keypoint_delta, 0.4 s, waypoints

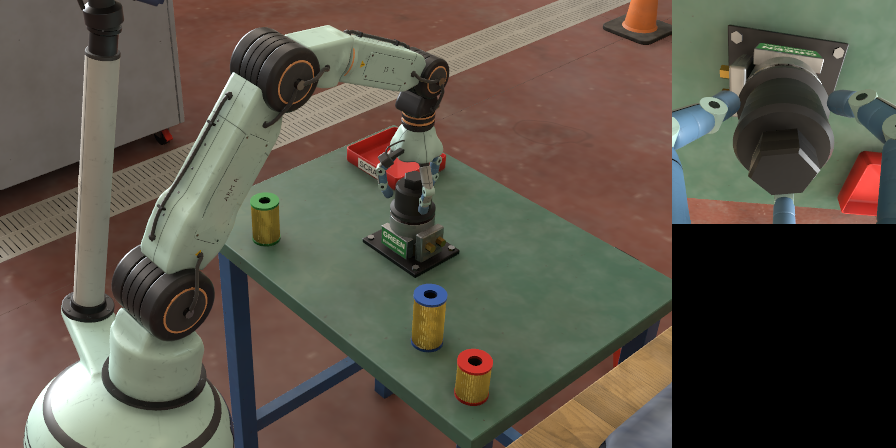R 148 1004 1515, 0 100 1, -31 -1 95, 76, tips 0 -46 146, 40 23 147, -40 23 147. Base. Camera 1131, 0 58 82, 100 0 0

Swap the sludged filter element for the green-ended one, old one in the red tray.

R500501500419499514580500485t500500500i500500500m500500500 B499500500
